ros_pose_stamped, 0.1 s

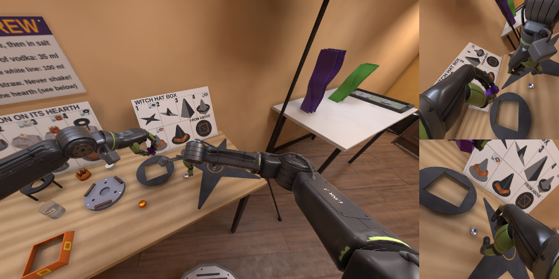R 503 75 60, -1 1 -100, 96 28 -1, 26, tips 16 19 106, 16 76 107, 6 43 74, -10 40 66, -21 39 60. L 501 211 183, 24 -19 -95, -76 58 -31, 15, tips 15 -31 125, 24 -62 126, 6 -60 125, -10 -43 56, -22 -42 51. Base. Head -3 41. Camera 108 -1 577, 75 -4 -66, -5 -100 0
right_pose: {position: {x: 0.5031, y: 0.0747, z: 0.0600}, orientation: {x: -0.600, y: -0.800, z: 0.000, w: 0.008}}
right_gripper: {position: 0.0258}
right_thumb: {thumb_x: 0.0164, thumb_y: 0.0187, thumb_z: 0.1062}
right_index: {index_x: 0.0165, index_y: 0.0756, index_z: 0.1074}
right_middle: {middle_x: 0.0061, middle_y: 0.0435, middle_z: 0.0741}
right_ring: {ring_x: -0.0104, ring_y: 0.0400, ring_z: 0.0657}
right_little: {little_x: -0.0214, little_y: 0.0389, little_z: 0.0597}
left_pose: {position: {x: 0.5011, y: 0.2109, z: 0.1833}, orientation: {x: -0.437, y: 0.886, z: -0.139, w: 0.068}}
left_gripper: {position: 0.0153}
left_thumb: {thumb_x: 0.0151, thumb_y: -0.0310, thumb_z: 0.1247}
left_index: {index_x: 0.0239, index_y: -0.0622, index_z: 0.1257}
left_middle: {middle_x: 0.0061, middle_y: -0.0604, middle_z: 0.1246}
left_ring: {ring_x: -0.0102, ring_y: -0.0426, ring_z: 0.0561}
left_little: {little_x: -0.0222, little_y: -0.0421, little_z: 0.0512}
base: {forward: 0.0000, left: 0.0000, turn_left: 0.000}
head: {pan: -0.049, tilt: 0.721}

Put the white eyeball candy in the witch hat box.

right_pose: {position: {x: 0.4993, y: 0.0882, z: 0.0552}, orientation: {x: -0.597, y: -0.802, z: 0.001, w: 0.008}}
right_gripper: {position: 0.0259}
right_index: {index_x: 0.0165, index_y: 0.0757, index_z: 0.1074}
right_middle: {middle_x: 0.0061, middle_y: 0.0435, middle_z: 0.0740}
right_ring: {ring_x: -0.0105, ring_y: 0.0400, ring_z: 0.0654}
right_little: {little_x: -0.0211, little_y: 0.0389, little_z: 0.0598}
left_pose: {position: {x: 0.5011, y: 0.2106, z: 0.1834}, orientation: {x: -0.437, y: 0.886, z: -0.139, w: 0.068}}
left_gripper: {position: 0.0007}
left_thumb: {thumb_x: 0.0165, thumb_y: -0.0413, thumb_z: 0.1224}
left_index: {index_x: 0.0231, index_y: -0.0573, index_z: 0.1243}
left_middle: {middle_x: 0.0060, middle_y: -0.0570, middle_z: 0.1234}
left_ring: {ring_x: -0.0106, ring_y: -0.0421, ring_z: 0.0559}
left_little: {little_x: -0.0219, little_y: -0.0421, little_z: 0.0512}
base: {forward: 0.0001, left: 0.0000, turn_left: 0.000}
